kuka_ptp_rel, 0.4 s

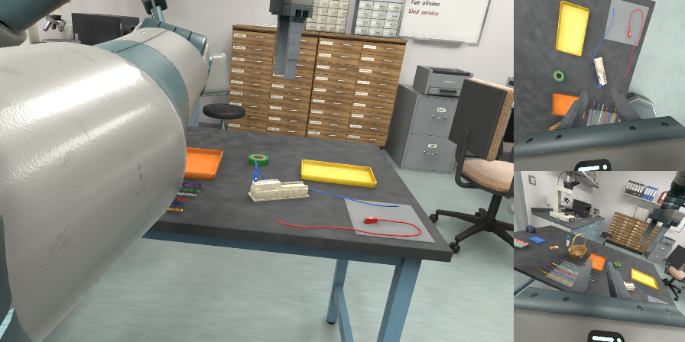R joints 92 -9 -87 96 -75 18 -22, 356 428 1121, -32 91 -27, 92 36 13, 34. L joints 129 19 104 66 45 83 130, 477 739 1127, -1 0 -100, 47 -88 0, 58. Torso joints 650. Camera 598 -171 1241, -16 92 -37, 97 21 8

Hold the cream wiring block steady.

R: PTP_REL {A1 -3.03, A2 -3.65, A3 -1.09, A4 -2.65, A5 -0.34, A6 -6.70, A7 2.56}
L: PTP_REL {A1 -1.88, A2 1.49, A3 0.04, A4 -5.91, A5 1.37, A6 2.57, A7 4.95}
